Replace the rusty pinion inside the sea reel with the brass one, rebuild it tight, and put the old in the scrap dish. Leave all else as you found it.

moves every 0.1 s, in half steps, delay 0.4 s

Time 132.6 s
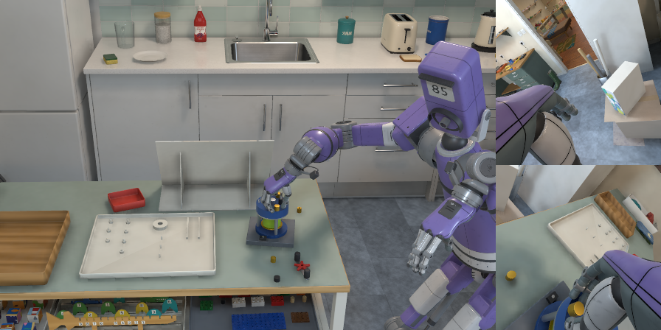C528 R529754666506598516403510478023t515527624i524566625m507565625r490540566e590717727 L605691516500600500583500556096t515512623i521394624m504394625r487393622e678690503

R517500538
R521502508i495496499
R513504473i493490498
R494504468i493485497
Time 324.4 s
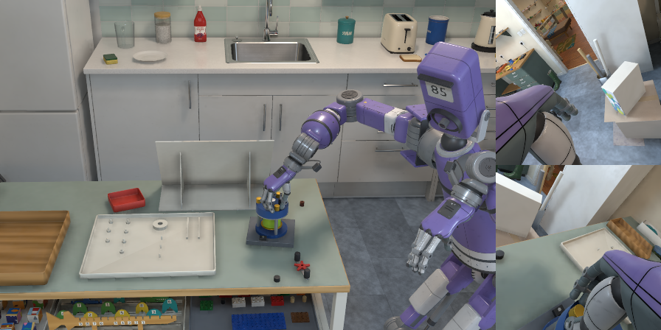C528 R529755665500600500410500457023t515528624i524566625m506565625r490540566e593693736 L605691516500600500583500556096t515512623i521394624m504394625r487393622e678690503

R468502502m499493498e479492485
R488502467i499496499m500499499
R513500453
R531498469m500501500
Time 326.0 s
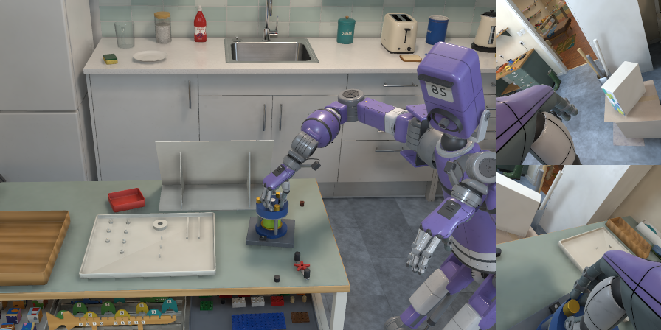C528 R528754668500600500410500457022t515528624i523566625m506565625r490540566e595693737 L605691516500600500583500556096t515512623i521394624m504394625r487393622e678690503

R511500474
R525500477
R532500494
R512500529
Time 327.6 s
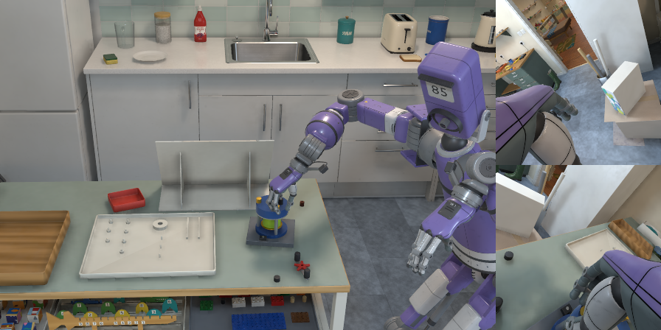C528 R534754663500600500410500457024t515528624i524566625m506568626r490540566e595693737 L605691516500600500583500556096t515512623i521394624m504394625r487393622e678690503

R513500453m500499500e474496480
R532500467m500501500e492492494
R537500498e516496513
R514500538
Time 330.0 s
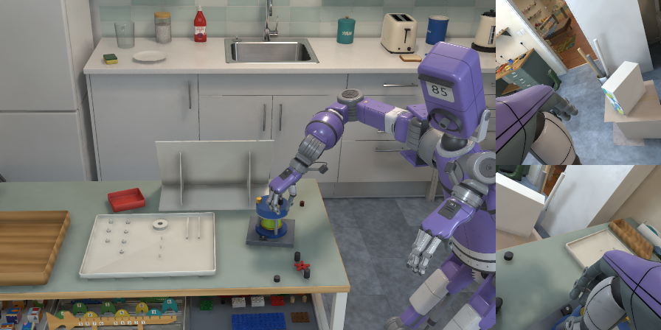C528 R533755663500600500409500458023t515528624i524566625m506566625r490540566e594692737 L605691516500600500583500556096t515512623i521394624m504394625r487393622e677690503

R513500453
R533500470m500501500
R537500498
R512500538
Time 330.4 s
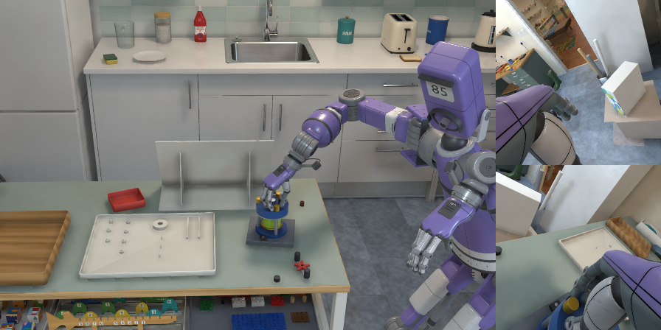C528 R528755668500600500410500457023t515528624i524566625m506565625r490540566e596693738 L605691516500600500583500556096t515512623i521394624m504394625r487393622e677690503

R483500556
R464502540m499495499
R466502505m499491498e483492489
R481502488m500497499
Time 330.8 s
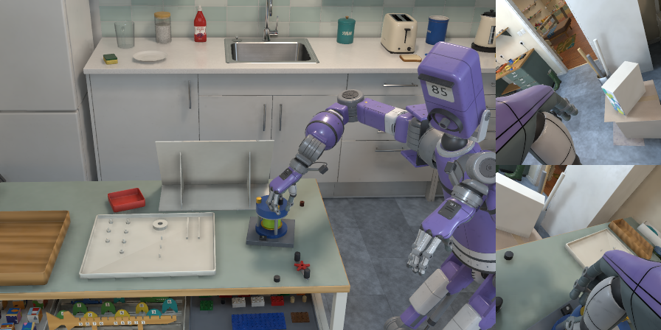C528 R533755663500600500409500457023t515528624i524566625m506566625r490540566e595693737 L605691516500600500583500556096t515512623i521394624m504394625r487393622e677690503

R501500485500496500500m499500500
R509500491500468500500m500501500
R504500497500440500500
R499500502500426500500
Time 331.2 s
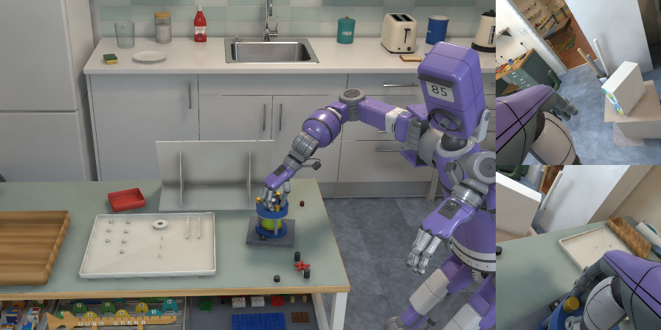C528 R528755668500600500410500457023t515528624i524566625m506565625r490540566e596693738 L605691516500600500583500556096t515512623i521394624m504394625r487393622e677690503

R498500499498424499500
R499500497497446501500
R498500499499476502500
R500500500
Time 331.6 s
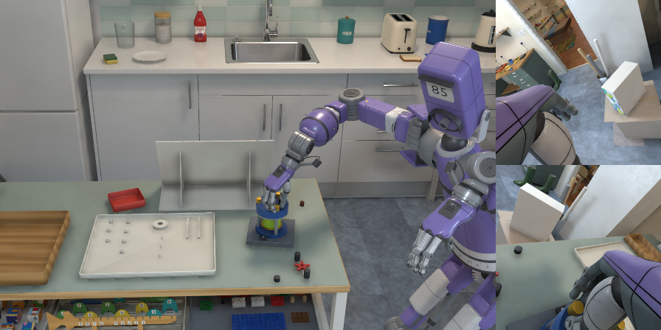C528 R529755667500600500421501439022t515528624i524566625m506566625r490540566e596692737 L605691516500600500583500556096t515512623i521394624m504394625r487393622e678690503

hold
Rt500501500i500499500m500499500
R502500501t500504500i500495500m500496500
R501500503500504500500
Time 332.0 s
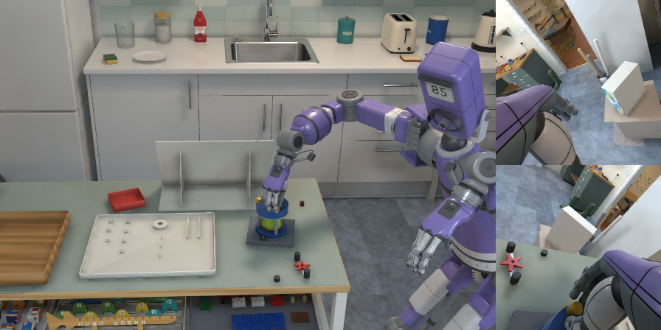C528 R529755667500600500449500414023t515528624i524566625m506566625r490540566e594693736 L605691516500600500583500556096t515512623i521394624m504394625r487393622e678690503

R501500503500508500500t500504500i500495500m500496500
R500500500500512500500t500504500i500495500m500496500
R500500500500522500500t500504500m500496500
R500500500500532500500t500501500i500499500m499500500
R502502501501546498500t501508497i499497498m500498498r500500499
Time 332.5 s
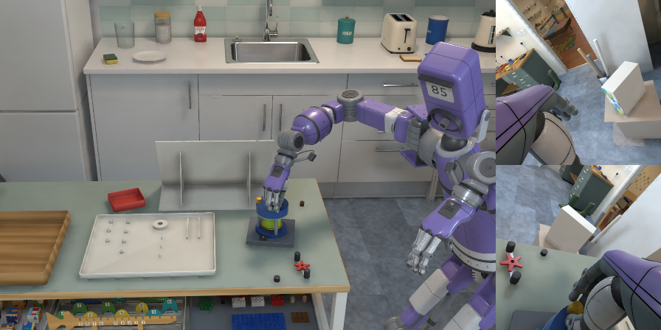C528 R529755667500600500447500415016t515531624i524561625m506562625r490540566e594693736 L605691516500600500583500556096t515512623i521394624m504394625r487393622e678690503

R502502501501558498500t502515495i498493497m500495497r500500497
R501502498500566500500t503518494i498491497m500492497e496492498
R499500497499570502500t504516495r500500497
R498498499499570502500m499491496r500500497
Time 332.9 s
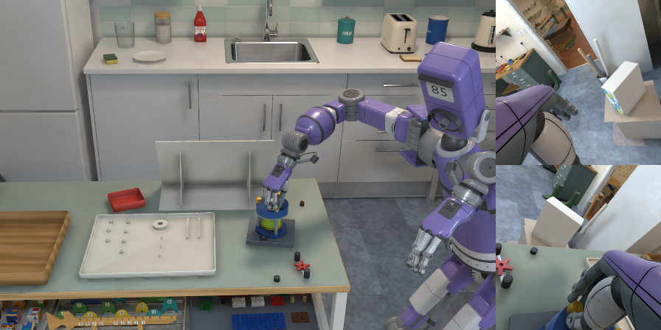C528 R529755667500600500436500423012t514532625i524559626m506560625r490540566e595692737 L605691516500600500583500556096t515512623i521394624m504394625r487393622e678690503

R498500499500568500500t506516494i498492497m499491496
R498500499500568500500t507516495r500500497
R498498499500568500500
R499498502500568500500t509516495r500501497
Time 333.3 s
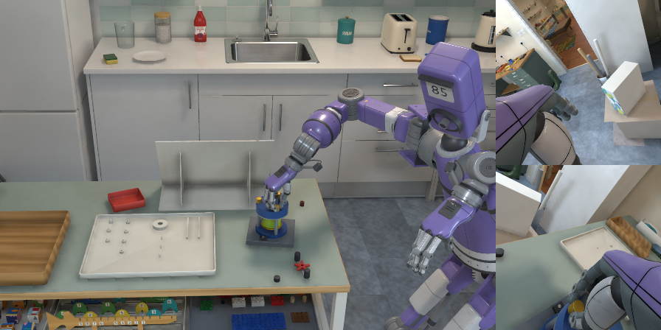C528 R530755667500600500407500464008t512535623i524557625m506560625r490540562e595692737 L605691516500600500583500556096t515512623i521394624m504394625r487393622e678690503

R499498502500568500500
R500498500500554500500e465498462
R500498500500538500500t509516494r500501499
R500498500500526500500
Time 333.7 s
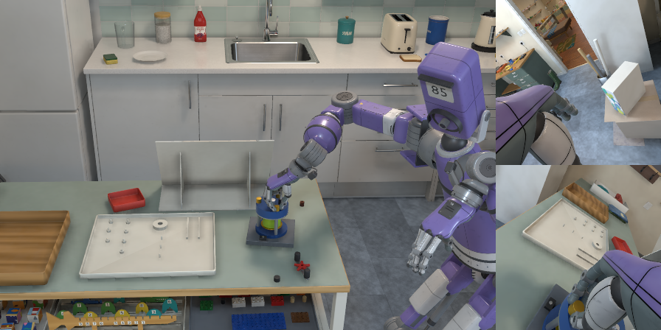C528 R529755666500600500401500511007t511536623i524557625m505559624r490540559e589693732 L605691516500600500583500556096t515512623i521394624m504394625r487393622e678690503

R499498502501522498500
R500500500500498500500t510516494r500501499
hold
hold
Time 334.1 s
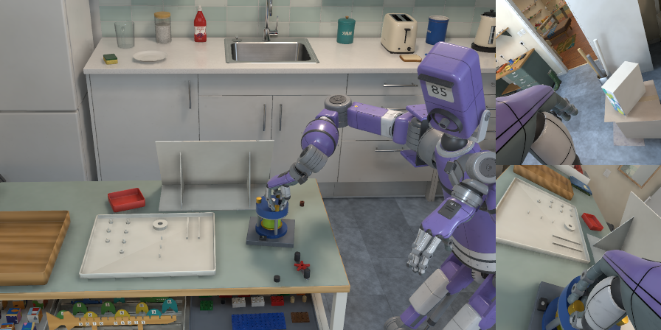C528 R529755666500600499409500542007t511536623i524557625m505559624r490542557e582693725 L605691516500600500583500556096t515512623i521394624m504394625r487393622e678690503

hold
hold
Rt509514495m500493497
R500498500501500498500t504506499i499497499m500497499
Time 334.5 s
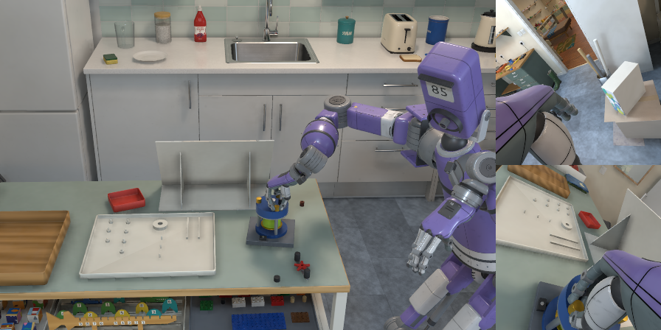C528 R529755666500600499411500545007t512536623i524557625m505559624r490543556e581694724 L605691516500600500583500556096t515512623i521394624m504394625r487393622e677690503

Rt500499500i500501500m500501500
Ri500501500m500501500
Rt500499500i500502500m500502500
R500498500t500498500i500502500m500502500
R500496500t500496500i500505500m500504500r500500501
R500492500t501489500i500513500m500510500r500498505
